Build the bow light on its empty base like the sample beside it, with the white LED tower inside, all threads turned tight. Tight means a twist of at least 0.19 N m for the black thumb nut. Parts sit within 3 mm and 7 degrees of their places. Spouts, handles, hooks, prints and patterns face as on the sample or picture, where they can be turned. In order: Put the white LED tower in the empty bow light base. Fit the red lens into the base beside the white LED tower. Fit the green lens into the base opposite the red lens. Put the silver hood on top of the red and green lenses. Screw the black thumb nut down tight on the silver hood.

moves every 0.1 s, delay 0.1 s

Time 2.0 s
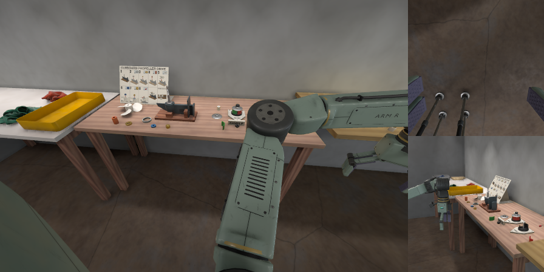C538 R626592318500600500586500449120e537547323

hold
B502501500
B508502500
B516504500
B524507501
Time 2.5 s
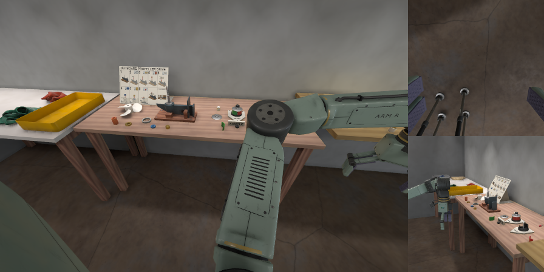C538 R626592318500600500586500449120e537547323

B532510501
B540512501
B546513500
B552515501
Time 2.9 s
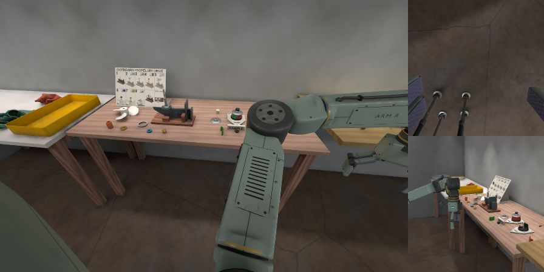C538 R626592318500600500586500449120e537547321

B557517501
B562518501
B564518501
B568519501
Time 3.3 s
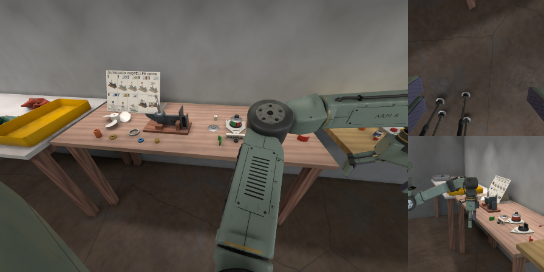C538 R626592318500600500586500449120e537547320

B569520501
B569520501
B569520501
B568520501
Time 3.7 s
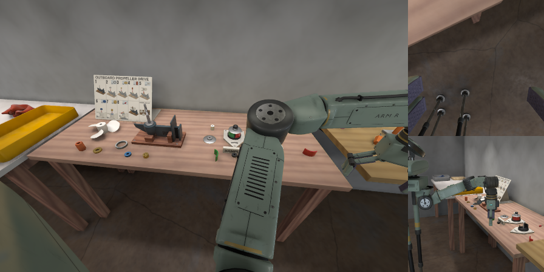C538 R626592318500600500586500449120e537547319

B565519501
B561518501
B558517501
B553515501
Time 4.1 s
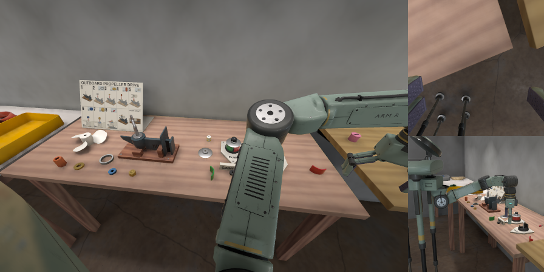C538 R626592318500600500586500449120e537547320

B547513501
B541512501
B533510501
B525507500
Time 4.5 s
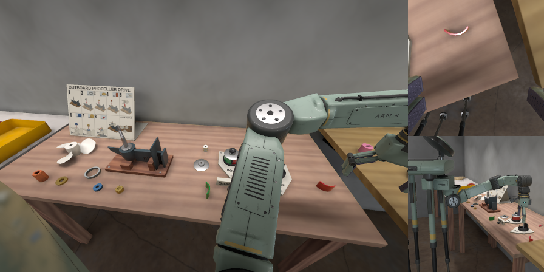C538 R626593318500600500586500449120e537547321

B517505500
B510503500
hold
hold
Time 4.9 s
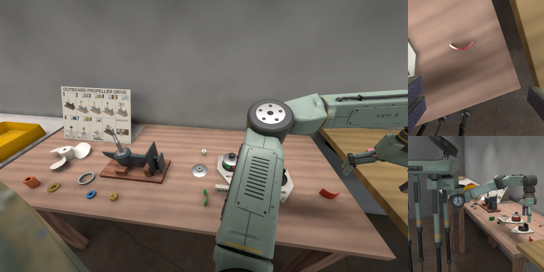C538 R626592318500600500586500449120e537547323

hold
hold
hold
R491500505500500500460
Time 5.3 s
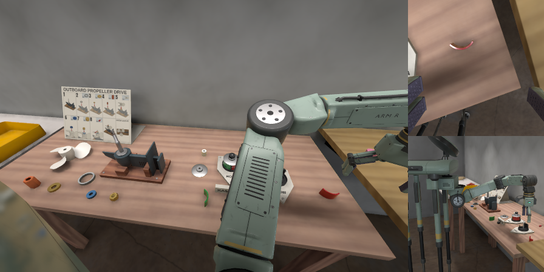C538 R626592318500600500586500449120e537547323

R480500511500500500460
R465500520500499500460
R454500526500499500460e454499510
R447500531500499500460e447498508
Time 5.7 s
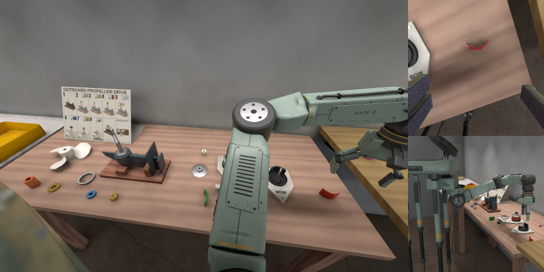C538 R616592324500600500587500450104e529547326

R444500532500499500460e446501506
R444500533499498501460e447504503
R444500533499498501462e450505500
R444500532e451505497
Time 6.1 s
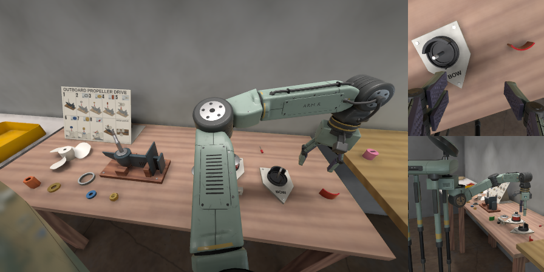C538 R592593337500600500588500452068e506548328

R443500532500499501500e452506494
R445500532e456506492
R444500533500499501500e458506490
R444500532500498500500e462506489
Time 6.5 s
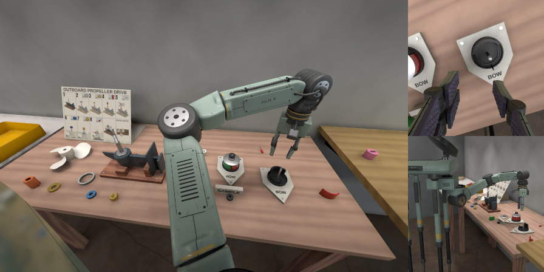C538 R568593351500600500588500453044e486551326

R444500532e464508488
R444500532500499501500e468506487
R445500532500499501500e472504487
R444501533e475505488
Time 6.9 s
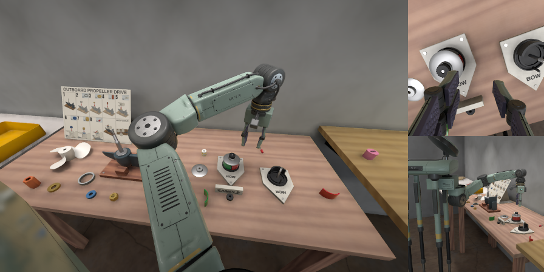C538 R544592364500600499589499455044e470553321

R445503532501498501500e478497486
R445507531e481492485
R446511531e484499489
R447521531500499500500e485511493
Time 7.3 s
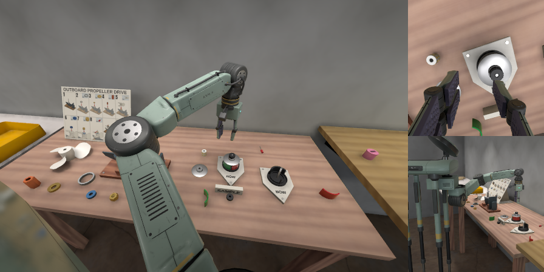C538 R521594378500600500590500457044e460553315

R453531528500498500500e487518496
R465541520e489522498
R476545514e491523499
R488539508e493518498
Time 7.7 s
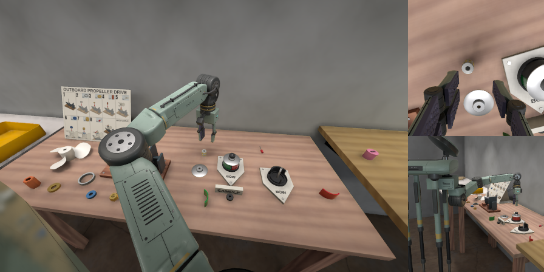C538 R502609388500600499591499458044e455560313

R496526503e496513499
R500513500
hold
hold
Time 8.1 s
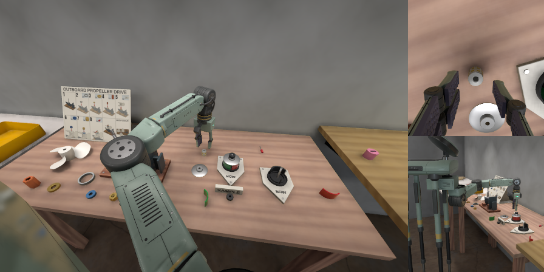C538 R500618389500600500591500458044e453566313

hold
hold
R499509500
R499519499
R499525499
